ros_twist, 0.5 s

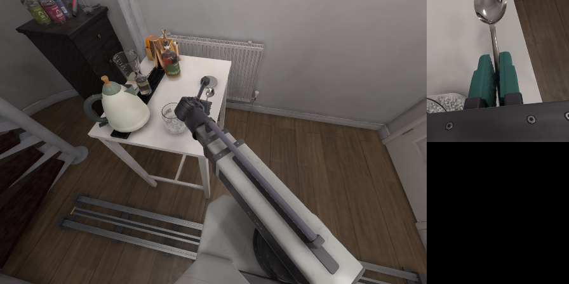R 508 329 1018, 77 -9 -63, -11 -99 0, 9. Base. Camera 22 184 1529, 51 11 -85, 21 -98 0

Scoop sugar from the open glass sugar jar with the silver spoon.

twist: {linear: {x: 0.000, y: 0.000, z: 0.101}, angular: {x: 0.00, y: -0.01, z: 0.00}}
gripper: {position: 0.000}
cmd_vel: {linear: {x: 0.000, y: 0.000}, angular: {z: 0.000}}
